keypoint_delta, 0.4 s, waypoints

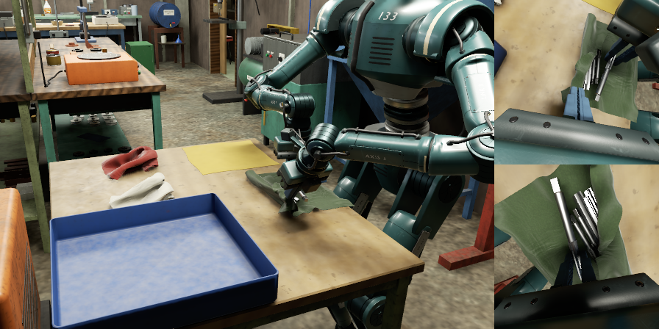R 133 484 1107, -2 100 5, -98 -1 -19, 15. L 112 459 974, -24 80 55, 89 -4 45, 1. Base. Camera 518, 1 37 93, 100 -2 0

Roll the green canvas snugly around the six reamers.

R503499488484501500512501504 L505503497495497504503496509 B500500500
